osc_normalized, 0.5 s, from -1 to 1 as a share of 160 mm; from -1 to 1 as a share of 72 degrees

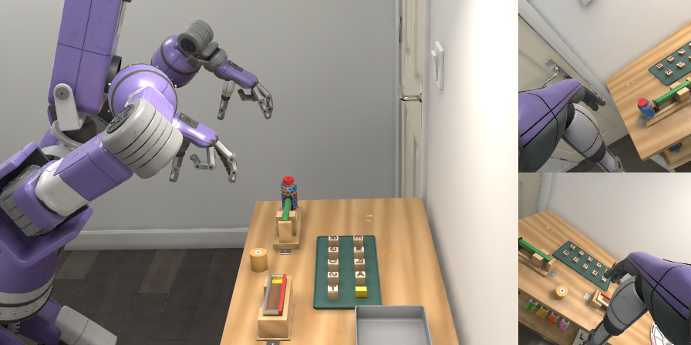R 355 -16 255, 0 0 -100, 100 0 0, 96, tips 15 -12 123, 24 105 124, 6 106 125, -10 40 70. L 399 369 251, 0 0 -100, -100 0 0, 96, tips 15 12 123, 24 -105 124, 6 -106 125, -10 -40 66. Base. Camera 614 -1277 796, -11 91 -39, 99 8 -8

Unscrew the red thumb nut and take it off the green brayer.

[0.000, 0.000, 0.000, 0.000, 0.000, 0.000, -1.00, 0.000, 0.000, 0.000, 0.000, 0.000, 0.000, 0.000, 0.000, 0.000, -0.001, 0.004, -0.025, 0.176, -0.138, -0.156, 0.000, 0.000, -0.082, -0.58, 0.001, -0.091, 0.007, 0.002, 0.110, 0.009, 0.002, 0.093, 0.000, 0.000, 0.000, 0.000, 0.000, 0.000, 0.000]
